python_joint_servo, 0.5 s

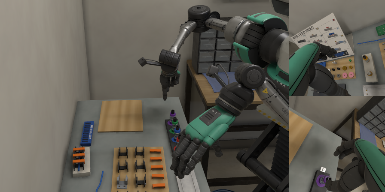R joints 124 83 -129 127 -104 115 -16, 308 -408 158, 0 -1 -100, -53 -85 0, 60, tips 15 10 124, 24 84 125, 7 84 125, -10 42 64, -22 40 58. L joints 66 34 -32 101 42 -103 34, 564 191 321, 0 0 -100, -100 0 0, 96, tips 15 12 123, 21 -106 124, 4 -106 125, -13 -107 122, -28 -104 102. Torso joints 283. Base. Camera 958 721 827, -39 -79 -47, -90 44 0
right.servo_j([2.156, 1.448, -2.253, 2.214, -1.815, 2.014, -0.285])
right.gripper.move(0.060)
right.move_thumb(0.015, 0.010, 0.124)
right.move_index(0.024, 0.084, 0.125)
right.move_middle(0.007, 0.084, 0.125)
right.move_ring(-0.010, 0.042, 0.064)
right.move_little(-0.022, 0.040, 0.058)
left.servo_j([1.160, 0.590, -0.561, 1.764, 0.733, -1.799, 0.590])
left.gripper.move(0.096)
left.move_thumb(0.015, 0.012, 0.123)
left.move_index(0.021, -0.106, 0.124)
left.move_middle(0.004, -0.106, 0.125)
left.move_ring(-0.013, -0.107, 0.122)
left.move_little(-0.028, -0.104, 0.102)
torso.move(0.283)
base.move(0.000, 0.000, 0.000)

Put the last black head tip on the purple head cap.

right.servo_j([2.483, 1.408, -2.521, 2.175, -1.756, 2.014, -0.336])
right.move_thumb(0.015, 0.009, 0.124)
right.move_index(0.024, 0.084, 0.126)
right.move_middle(0.006, 0.085, 0.125)
right.move_ring(-0.010, 0.040, 0.066)
right.move_little(-0.021, 0.039, 0.060)
left.servo_j([1.163, 0.593, -0.563, 1.765, 0.736, -1.799, 0.592])
